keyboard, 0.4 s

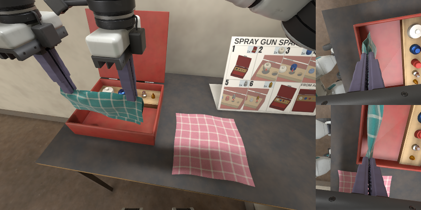R -70 231 245, 0 100 0, 17 0 99, 3. L -253 231 275, 0 100 0, 17 0 99, 3. Head 0 48. Camera 445, 0 74 67, 100 0 0

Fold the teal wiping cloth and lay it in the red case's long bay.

R> a4 f64 s8 q1 z3 L> a4 f64 s10 q1 x3
